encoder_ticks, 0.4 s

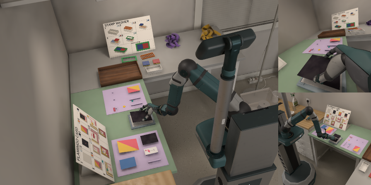R joints -45 52 119 -52 65, 451 437 49, 3 79 -61, 100 -3 0, 52, tips 15 2 125, 16 93 126, 6 45 63. Torso joints 670. Base. Camera -779 618 1360, 74 -11 -67, -22 -97 -9
1541,2639,3405,1455,2790,52,15,2,125,16,93,126,6,45,63,670,0,0,2048

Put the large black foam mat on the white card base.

1543,2658,3394,1446,2789,36,15,13,125,16,83,127,6,44,63,670,0,0,2048
